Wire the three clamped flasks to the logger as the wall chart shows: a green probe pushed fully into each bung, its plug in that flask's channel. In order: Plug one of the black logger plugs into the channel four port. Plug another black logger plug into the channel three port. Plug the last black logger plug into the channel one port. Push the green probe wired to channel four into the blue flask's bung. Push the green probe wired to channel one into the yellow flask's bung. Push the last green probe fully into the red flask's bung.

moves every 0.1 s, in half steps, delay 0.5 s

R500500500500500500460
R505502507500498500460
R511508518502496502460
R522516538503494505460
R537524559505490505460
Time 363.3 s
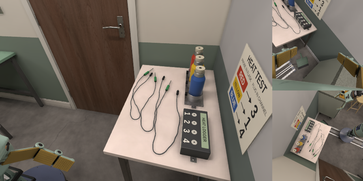C540 R452601278566575502540467415176e351432305

R548530579507486505460
R556538592507482507460
R561538601507482507460
R561538601507482507460
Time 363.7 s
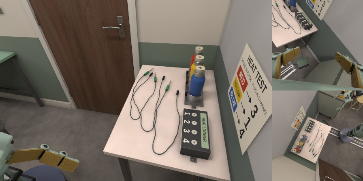C540 R456603284564577505544469416136e353433306

R561536601507482507460
R561536601507482505460
R563538601505482505469
R563536599505482505500
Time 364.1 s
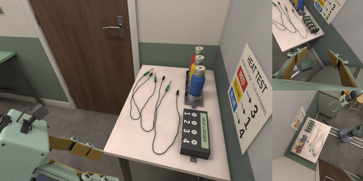C540 R469611305558580516556476421078e366439311

R563534601506482503500
R563536601506484503500
R563534601508484503500
R563534601508484503500
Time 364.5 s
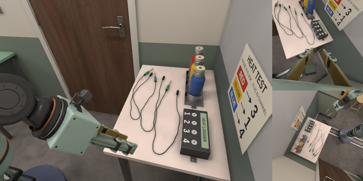C540 R482619327550582526567482428026e380447319

R563536599506484503500
R563536601506484501500
R563536601506486501500
R563536599506486501500
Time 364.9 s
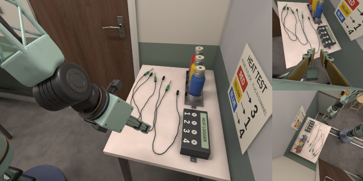C540 R496627349542584535576488436026e394456328

R563536601506486501500
R563538599506486501500
R563538599504486503500
R563540601504488503500
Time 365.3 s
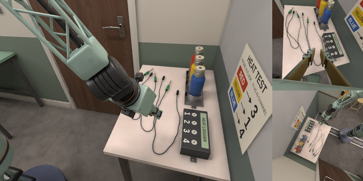C540 R509636371535584542583493445026e407469339

R560540603504488501500
R561542601502488500500
R561544599500488500500
R559548601500488500500
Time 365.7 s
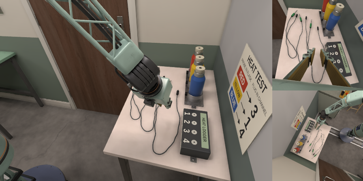C540 R521643390527585546589497454026e419484350

R556550596498490498500
R553552589498492498500
R542548578498494498500
R533544562499496496500
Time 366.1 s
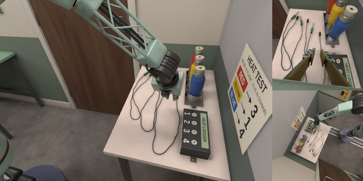C540 R534653412518586547593501463026e429503362

R522530542499498494500
R513518522
R507510509503500496500
R502504502
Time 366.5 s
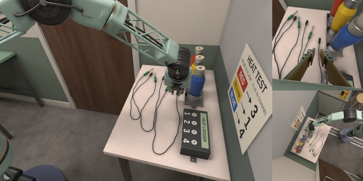C540 R544664432512588545596502471026e436526375

hold
hold
R502500502
R503504509
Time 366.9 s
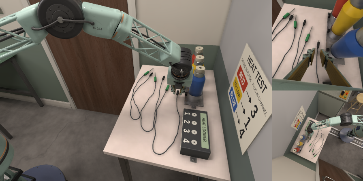C540 R547669438512589545596500473026e437534379

R505508517
R508516528500502500500
R510526536500504500500
R512534538500504498500
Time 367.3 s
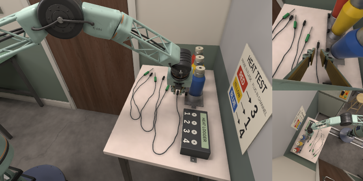C540 R548669438513588545596500472026e437533379

R511538534
R506532525500502498500
R504526515
R503516505
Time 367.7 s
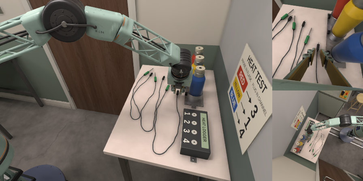C540 R549672444513588545596501471026e438539382

R502510500
hold
R500508500500502500500
hold
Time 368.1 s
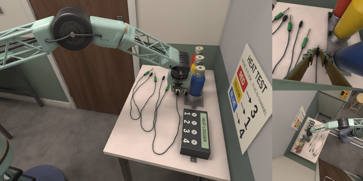C540 R551680450514588545595500470026e439547386

hold
R500508500500500500490
R500508500500500500490
R500508500500500500490
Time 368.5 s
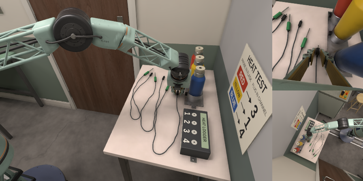C540 R551680449514588545595500470026e439547386

R500506500500500500482
hold
hold
hold
hold
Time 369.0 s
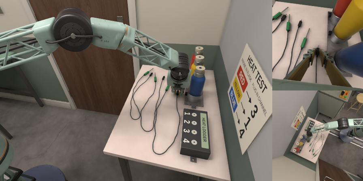C540 R551680449514588545595500469016e439547386

R500502500
R498494498498500498500
R498476489493498495500
R497454479483498491500
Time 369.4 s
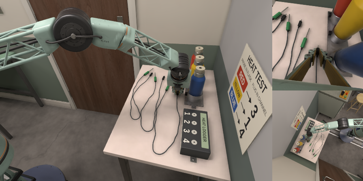C540 R551680449514588545595500469014e439547386

R495440467470494485500
R491436454459490477500
R491434444456488473500
R492438438458486473500
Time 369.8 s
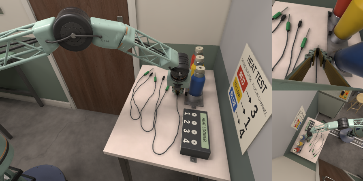C540 R551679449515588544595499470014e438544386

R492448438461484476500
R492456438465482478500
R490458436468480483500
R490462434472480485500
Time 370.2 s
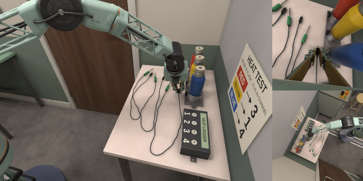C540 R550665439530592524595475480014e430520390

R491466430474480488500
R492468426473480490500
R492470424473478492500
R493472418471478493500
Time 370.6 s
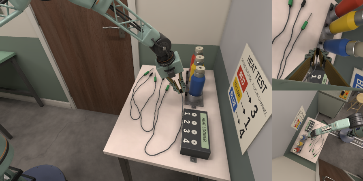C540 R548655427543590509590457498014e423504391

R490474411466478495500
R492478412464480494500
R492484414460482496500
R494488414458484497500
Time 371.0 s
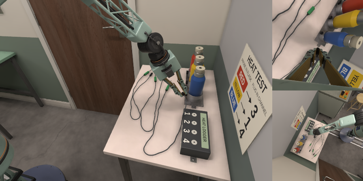C540 R546648411551586501584450522014e419494385

R496492414456486495500
R496498414454486495500
R497506417451486492500
R499516421451486490500
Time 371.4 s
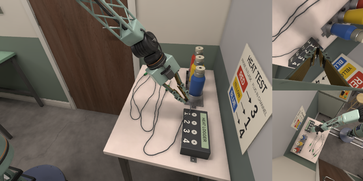C540 R544643392556582491575454548014e417488380

R500524425452486486500
R503536432454484485500
R507548442460482485500
R509550459468484487500
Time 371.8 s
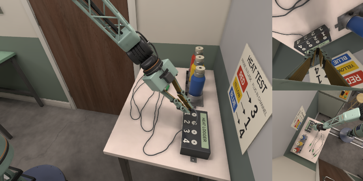C540 R542642373561575474566471569014e418488378

R508544475480488489500
R506534487489492492500
R503522492
R500510498498500500500
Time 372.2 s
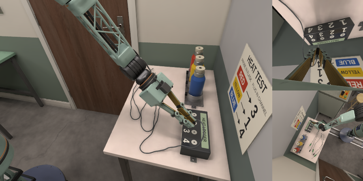C540 R542648358571558461554491584014e424500377

R500502500
hold
hold
hold
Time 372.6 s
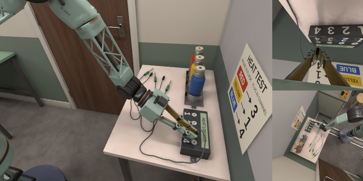C540 R544657352578548460546499589014e430510376

R500502500
R500506500502500500500
R500508502
R500508500
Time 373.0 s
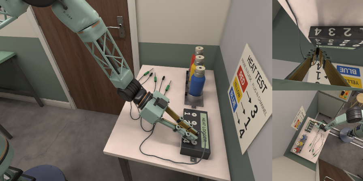C540 R544658352578548459547500589014e430510377

R500508500
R500510500
R500512500
R500512500
R500512500
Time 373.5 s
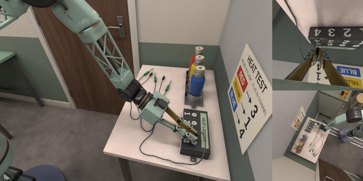C540 R544659353578548460547499588014e430511377

R500514500
R500514500502500502500
R500512500
R502514500503500505500
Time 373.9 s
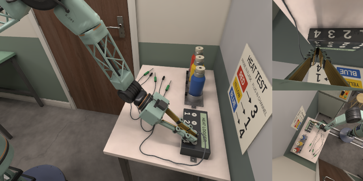C540 R544661352578548459547499588014e431513377

R502518500
R502516500
R502522500503498505500
R502526500
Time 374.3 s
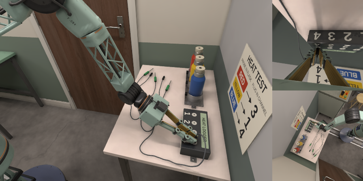C540 R544663352578548460547499588014e432514377

R502530500505500509500
R502536500
R502540500
R502546500
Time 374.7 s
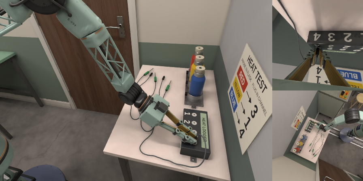C540 R544664352578548460547499588014e432515377

R504504501500500502500
hold
hold
R504504499
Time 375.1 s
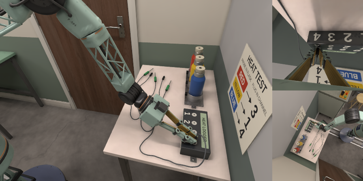C540 R544664352578548459547499588014e432516377

hold
hold
R500500500500500500500
hold
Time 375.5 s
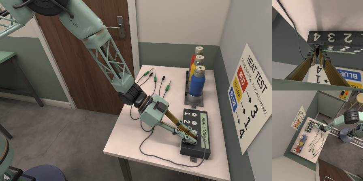C540 R544664353577548458548500588014e432516378

R500502500
hold
hold
hold
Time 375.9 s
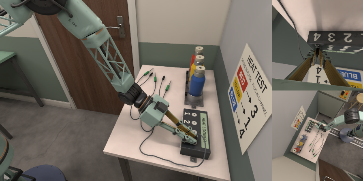C540 R544664353577548458547500588014e432516378

hold
hold
R500500500500500500500
hold
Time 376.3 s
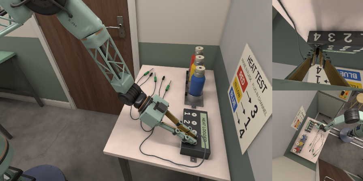C540 R544664352577548459547500588014e432516378

hold
hold
hold
hold
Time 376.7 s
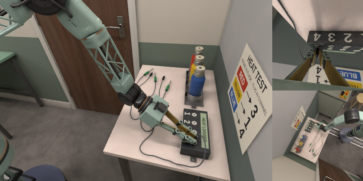C540 R544664352578547459547500589014e432516377

R500500500500498498512
hold
hold
hold
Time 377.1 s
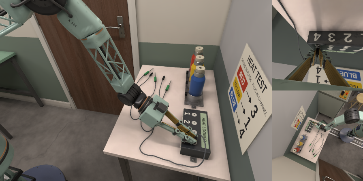C540 R544664352578548459547500588014e432516377

hold
R497498504500502502500
R492496509501502504500
R482486523505504507500
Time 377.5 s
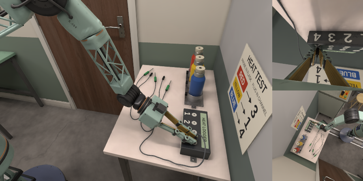C540 R544664352579546460545499589026e432516377

R471472540509508509500
R462464563516512515500
R459464580527518519500
R461470589535522520500
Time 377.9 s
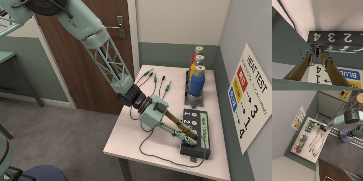C540 R543664353578548460546499589026e431515378

R471478591542524519500
R478484590544522517500
R483488591544520513500
R485492593545520511500
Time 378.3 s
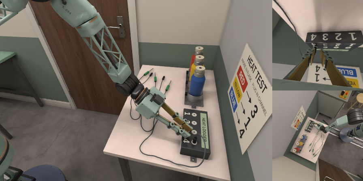C540 R536657366570559460554493584026e424502385

R489494593545520509500
R491496596545520509500
R492498600545520507500
R493502604544522505500
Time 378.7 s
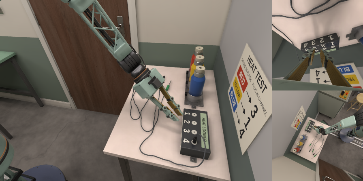C540 R530653383558575469567478571026e417492390

R495504607542524505500
R497508607539524506500
R499510605535524508500
R498512603533524509500
